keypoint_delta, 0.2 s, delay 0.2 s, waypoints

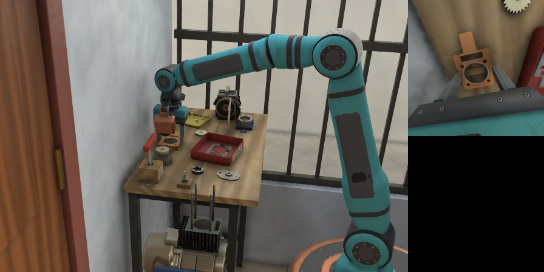R -101 687 1446, 0 100 0, 99 0 -16, 71. Base. Camera 712, 1 42 91, 100 -3 0

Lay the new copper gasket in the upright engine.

R500474499510500500490499501 B500499501
